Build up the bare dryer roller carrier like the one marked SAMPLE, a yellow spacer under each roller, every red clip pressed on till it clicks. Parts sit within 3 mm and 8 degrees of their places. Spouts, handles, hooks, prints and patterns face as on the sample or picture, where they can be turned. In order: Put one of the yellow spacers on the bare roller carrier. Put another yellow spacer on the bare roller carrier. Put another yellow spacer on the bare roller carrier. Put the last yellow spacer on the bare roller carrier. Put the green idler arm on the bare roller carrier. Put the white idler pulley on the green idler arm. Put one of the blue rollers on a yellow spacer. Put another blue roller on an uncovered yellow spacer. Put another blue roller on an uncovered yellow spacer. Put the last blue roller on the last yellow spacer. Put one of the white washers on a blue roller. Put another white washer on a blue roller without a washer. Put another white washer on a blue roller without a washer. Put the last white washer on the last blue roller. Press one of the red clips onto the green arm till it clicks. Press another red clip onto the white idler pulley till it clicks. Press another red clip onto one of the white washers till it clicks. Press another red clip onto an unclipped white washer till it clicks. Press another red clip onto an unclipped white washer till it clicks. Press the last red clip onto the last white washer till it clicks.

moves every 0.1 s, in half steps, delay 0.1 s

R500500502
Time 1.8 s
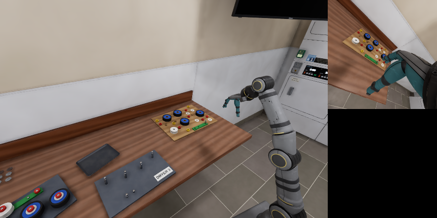C531 R593603426500600500463500593081t513490603i518589604m503590605e628619361

R500498502e500498500
R500490502e500492500
R502480500e500482500
R502470500e500470500
R502460502e500460498
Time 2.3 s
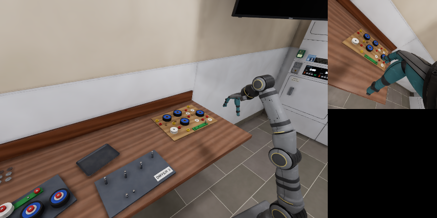C531 R593601426500600500463500593081t513490603i518589604m503590605e627617361

R500450502e496454506
R500440502e484464529
R500434502e478470539
R500434502e484464531
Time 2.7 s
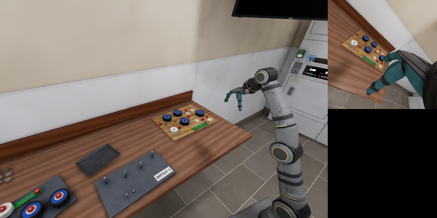C531 R593593426500600500463500593081t513490603i518589604m503590605e627611362

R500436502e493452514
R502438502e498444502
R502440502e500442500
R500438502e500442500
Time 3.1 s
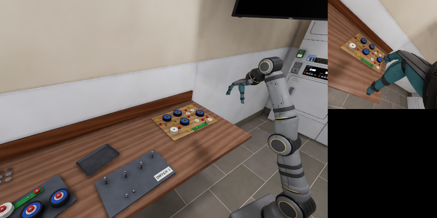C531 R593582426500600500463499593081t513490603i518589604m503590605e624604366

R500438502e500442500
R500438502e500442500
R500440502e500442500
R500440502e500442500
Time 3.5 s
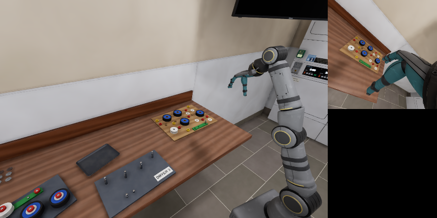C531 R593572426499600500463499593081t513490603i518589604m503590605e624594366

R500440502e500442500
R502438502e500442500
R502438502e502442500
R502440502e502442498
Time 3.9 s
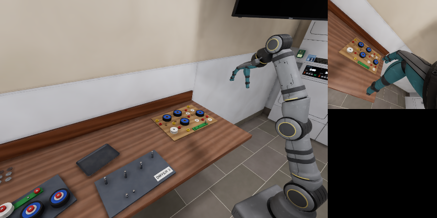C531 R593562426500600500463500593081t513490603i518589604m503590605e624584366

R500442504e502442498
R500440504e500442498
R500438502e500442500
R500438502e500442500
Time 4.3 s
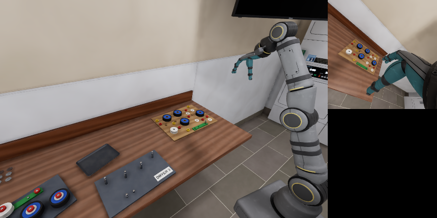C531 R593553426500600500463500593081t513490603i518589604m503590605e624574366

R500438502e500442500
R500440502e500442500
R502440502e500442498
R502442502e502440496
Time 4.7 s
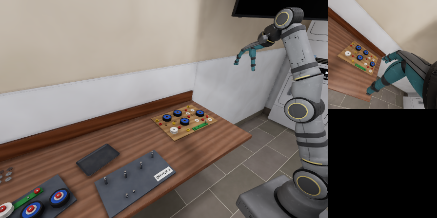C531 R593542426500600500463500593081t513490603i518589604m503590605e624564366

R502446502e511430481
R500454502e523420456
R500464502e522434463
R500476500e513458477
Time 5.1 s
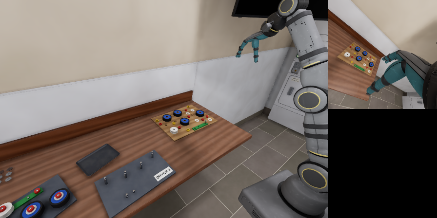C531 R593534426500600500463500593081t513490603i518589604m503590605e626552363

Re504484494
hold
hold
hold
B503500501
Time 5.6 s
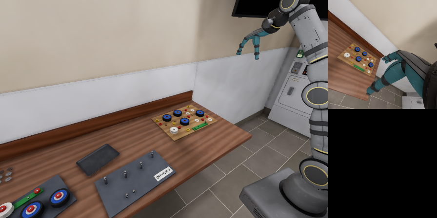C531 R593532426500600500463500593081t513490603i518589604m503590605e628547360

B511502505
B523503511
B536505517
B547507522
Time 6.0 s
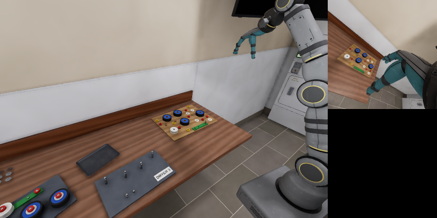C531 R588531429500600500461500592081t513490603i518589604m503590605e625547364

R500500506 B556509526
B562510529
B566511531
B568511531
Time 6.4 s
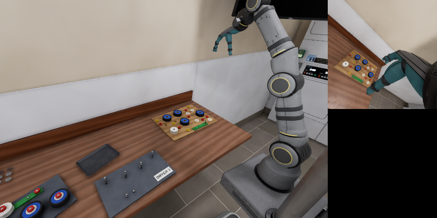C531 R568532445500600500454500589081t513490603i518589604m503590605e611547381

B567511531
B563510530
B557510527
B549508523
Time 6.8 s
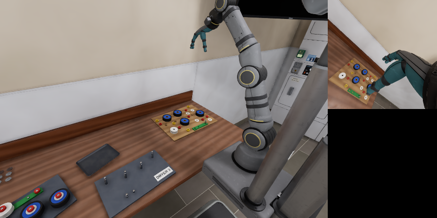C531 R543532461500600500446500584081t513490603i518589604m503590605e591547401

B539506518
B527504513
B515502507
hold
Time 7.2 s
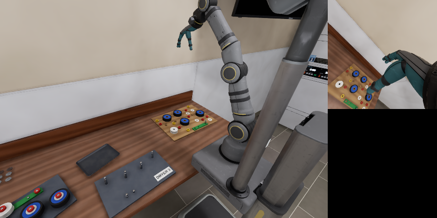C531 R528532469500600499442500582081t513490603i518589604m503590605e578547412

hold
hold
hold
hold
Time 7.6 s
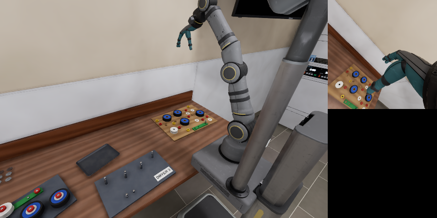C531 R528532469500600500442500582081t513490603i518589604m503590605e577547413

hold
hold
R504518502t500503501i500497501m500497500
R508542502t500509501i500491501m500491500
R514578501t500512501i500489501m500488500
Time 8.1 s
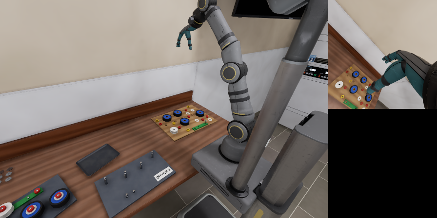C531 R528532469500600500442500582081t513490603i518589604m503589605e578546412

R520606501t500512500i500488500m500488500
R522628501t500511500i500490500m500488500
R524640501t500501500i500499500m500499500
R524646501t500508500i500495500m500496500
